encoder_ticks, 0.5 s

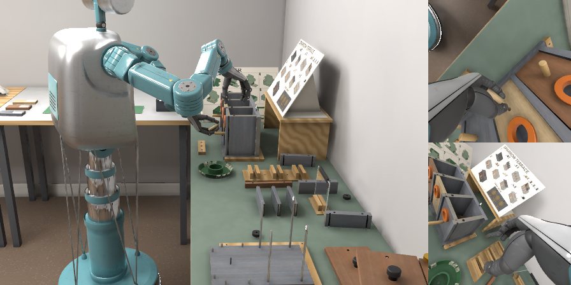R joints 57 66 -38 124 60 -87 46, 461 -311 303, 0 0 -100, 100 0 0, 60, tips 15 9 124, 24 84 126, 7 84 125. L joints 78 16 -121 92 3 -48 -76, 550 2 96, 89 -45 -1, 1 -1 100, 12, tips 17 -43 123, 24 -69 125, 6 -69 125. Torso joints 380. Base. Camera -421 -1787 788, 44 82 -36, 88 -47 2
2702,2799,1613,3461,2726,1055,2570,60,15,9,124,24,84,126,7,84,125,2940,2230,671,3093,2081,1502,1184,12,17,-43,123,24,-69,125,6,-69,125,380,0,0,2048

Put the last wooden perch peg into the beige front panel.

2702,2798,1613,3460,2725,1055,2570,60,15,9,124,24,84,126,6,84,125,3028,2217,651,3147,2322,1483,1102,11,18,-43,123,24,-70,125,6,-69,125,380,0,0,2048
